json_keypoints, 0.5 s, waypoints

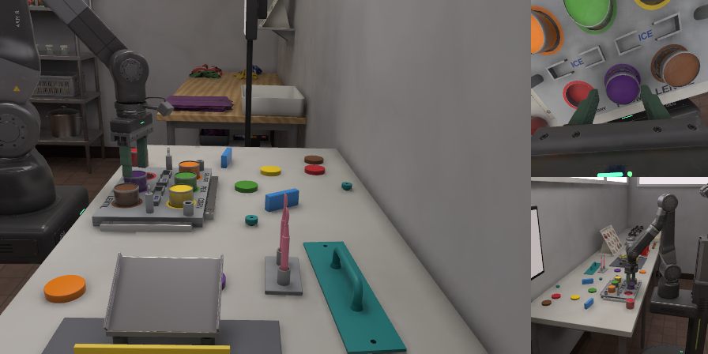R 314 29 935, 0 0 -100, -26 -96 0, 61. Base. Camera 558 -971 1268, 6 94 -33, 100 -5 4
{"arm": {"points": [313.7, 29.7, 1055.0, 324.5, 68.4, 935.0, 303.2, -9.5, 935.1]}, "base": [0.0, 0.0, 0.000]}

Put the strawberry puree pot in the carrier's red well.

{"arm": {"points": [278.1, 215.4, 1072.6, 309.3, 253.3, 952.7, 247.0, 178.0, 952.5]}}
